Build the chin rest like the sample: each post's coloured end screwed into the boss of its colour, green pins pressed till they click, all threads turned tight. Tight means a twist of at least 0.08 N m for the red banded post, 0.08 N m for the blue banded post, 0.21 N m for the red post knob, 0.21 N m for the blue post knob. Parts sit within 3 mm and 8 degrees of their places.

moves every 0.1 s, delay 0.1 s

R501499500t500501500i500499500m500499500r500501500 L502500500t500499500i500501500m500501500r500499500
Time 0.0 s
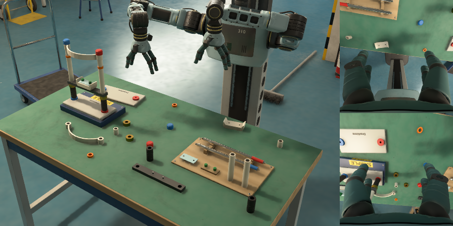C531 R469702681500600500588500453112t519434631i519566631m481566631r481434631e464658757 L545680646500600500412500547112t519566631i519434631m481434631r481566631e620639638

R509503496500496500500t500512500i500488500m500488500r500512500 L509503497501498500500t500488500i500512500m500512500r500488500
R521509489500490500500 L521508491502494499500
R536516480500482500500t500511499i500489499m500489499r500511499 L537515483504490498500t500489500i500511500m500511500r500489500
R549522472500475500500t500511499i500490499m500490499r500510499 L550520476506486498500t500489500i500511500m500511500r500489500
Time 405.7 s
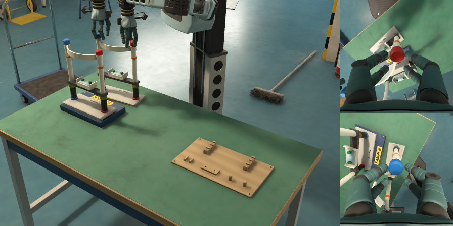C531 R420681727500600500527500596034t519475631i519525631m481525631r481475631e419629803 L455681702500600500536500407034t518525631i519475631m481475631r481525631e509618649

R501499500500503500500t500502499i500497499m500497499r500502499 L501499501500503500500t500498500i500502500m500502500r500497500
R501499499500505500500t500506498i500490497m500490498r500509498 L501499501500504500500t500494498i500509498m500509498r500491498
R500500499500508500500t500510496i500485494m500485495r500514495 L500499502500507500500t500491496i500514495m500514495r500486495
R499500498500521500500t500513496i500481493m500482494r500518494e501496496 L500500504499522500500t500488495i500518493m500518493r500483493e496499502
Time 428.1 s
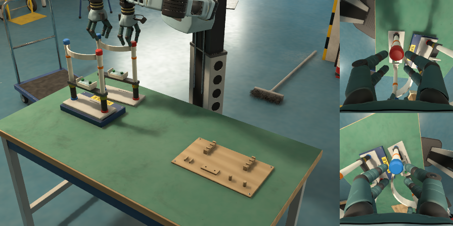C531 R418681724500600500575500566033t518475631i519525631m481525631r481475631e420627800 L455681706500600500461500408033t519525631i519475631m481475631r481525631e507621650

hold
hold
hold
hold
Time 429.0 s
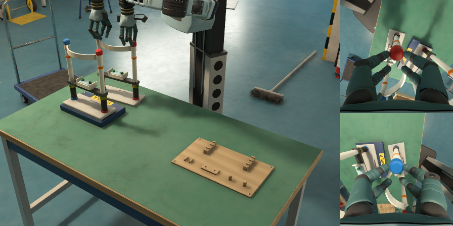C531 R419681724500600500563500577025t518479631i519521630m481515629r481485629e419628801 L454681705500600500477500403025t519521630i519480630m481485628r481515629e507620650

R501499501500505500500t501500500i500500501m500502502r500499502 L502499502500505500500m500523486r500477486
R501500500500505501500t500511496i500483495m500487495r500513495 L502499501500505500500t500475489i500537479m500520488r500480488
R501500500500507501500t500521491i500469486m500473485r500527485 L502499502499507500500
R500499499500516500500m500475486r500524486 L503499503499516500500
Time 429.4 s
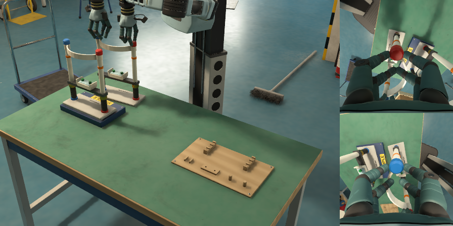C531 R419681724500600500568500574024t519480630i519521631m481510628r481491628e419628801 L454681705500600500471500404023t519520630i519481630m481495625r481505625e507621650

R498499498500528500500t500513496i500481493m500493497r500507497 L504499505499527500500
R496499497500539500500t500511497i500484494m500496498r500504498e501498495 L505499506500538500500
R495499497500546500500e502495495 L506499507500545500500
R494499498500549500500 L507499506500548500500
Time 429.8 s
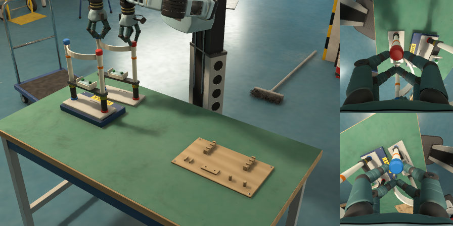C531 R417681723500600500587500549024t518480630i519520630m481506627r481494627e420628800 L455681707500600500443500418023t519520630i519481630m481495625r481505625e507621650

R494499499500550500500t500514495i500480492m500491496r500509496 L508499505500549500500
R493499500500550500500t500511496i500484494m500495498r500505498 L508499504500549500500
R494499501500551500500e501496499 L509500504500550500500e500503499
R494499502500551500500t500513496i500482493m500493497r500507497 L509499502499550500500
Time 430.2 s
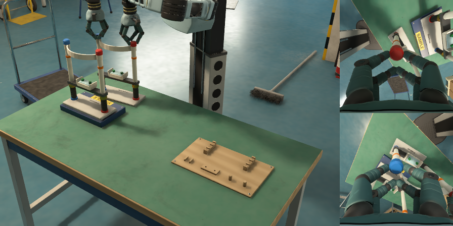C531 R415681723500600500600500494024t518480630i519520630m481506627r481494627e420627800 L457681708500600500408500460023t519520630i519481630m481495625r481505625e506624649

R494499503500551500500t500511496i500484494m500495497r500505497 L509499501500550500500
R494500505500551500500t500514495i500480492m500491495r500509495 L509499500500549500500
R495500505500551500500t501517494i500476490m500487493r500512493e501495503 L509500499500549500500
R496500506500551500500t501519492i500472487m500484491r500515491 L509500498500549500500
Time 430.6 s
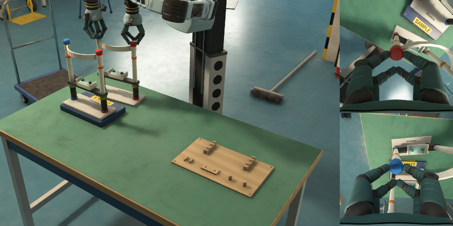C531 R412681724500600499580500440024t518480630i519520630m481506627r481494627e420626800 L460681709500600500401500515023t519520630i519481630m481495625r481505625e507625649

R497499507500550500500t501521491i499469485m500481489r500518489 L508500497500550500500
R498499508501550500500t500524489i499466481m500479486r500521486 L507500496500550500500
R499499508500551500500t500524489i499465480m500478485r500523485 L507500495500550501500
R500500509500551500500e500495506 L506500494500550501500e508504495
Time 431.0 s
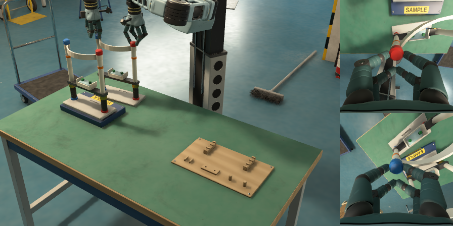C531 R411681726500600500535500406023t518481630i519520630m481505626r481495626e420624802 L462681707500600500425500566023t519519630i519481630m481495625r481505625e509627647

R501500509500551500500e501493506 L505500494500550500500
R502500509500551500500 L504500493500550500500
R503499508500551500500 L502500493500550500500
R505500508500551499500 L501500493500550500500
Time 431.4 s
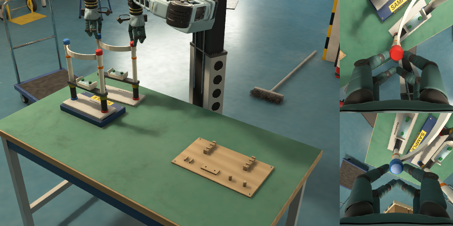C531 R410681729499600500478499402023t518481630i519520630m481505626r481495626e420622805 L464681705500600500471500596023t519519630i519481630m481495625r481505625e511629645

R505500507500549499500 L500500493500548500500
R505500506500540499500e501495503 L499500495500539500500
R505500504500530500500 L499500497500530500500
R504500503500522500500 L499500498500522500500
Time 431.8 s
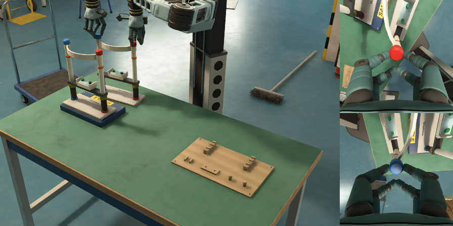C531 R412681731500600500433500426022t518481630i519520630m481505626r481495626e421621807 L464681703500600500521500598023t519519630i519481630m481495625r481505625e513631644

R504499503500519500500 L499500499500519500500
R503500502500517500500 L499500499500517500500
R504500502500517500500 L499500499500517500500
R504500502500517500500 L499500499500517500500
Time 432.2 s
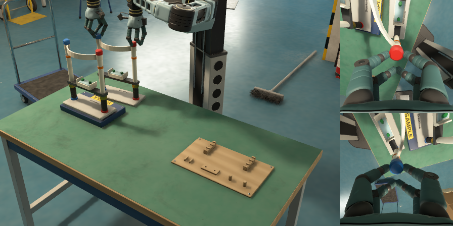C531 R412681731500600500418499443022t518481630i519520630m481505626r481495626e421620808 L464681702500600500541500591023t519519630i519481630m481495625r481505625e513632644

R500500501500497500500i499465480r500522485 L501500501500497500500
Ri499465480
Ri499465480
Ri499465480
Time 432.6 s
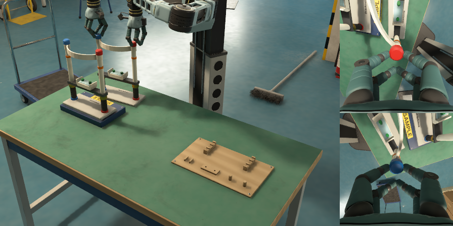C531 R412681732500600499417499444023t519481630i519520630m481505626r481495626e421620808 L464681702500600500542500591022t519519630i519481630m481495625r481505625e513632644

Ri499465480
R501499501500503500500i499465480
R503500502500513500500i499465480
R505500502500526500500i499465480e502494499
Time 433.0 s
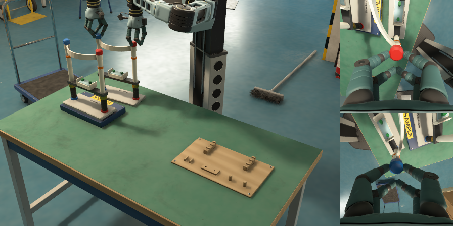C531 R412681732500600499417499444023t519481630i519520630m481505626r481495626e421620808 L464681702500600500541500591022t519519630i519481630m481495625r481505625e513632644

R507500503500537500500t500521491i499468483m500481488r500519488
R508500502501544499500t500522490i499466481m500479486r500521486
R509500502501547499500t501524489i499465480m500478485r500522485
R509500501501546499500i498465479
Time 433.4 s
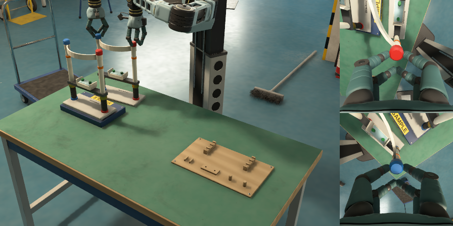C531 R414681732500600500402500481022t518481630i519520630m481505626r481495626e421618808 L464681702500600500541500591023t519519630i519481630m481495625r481505625e513632644

R507500500500537500500i498465479
R506501500500528500500i498465479e502495498
R505500500500521500500i498465480e502495497
R504500500500518500500i498465480e502495497
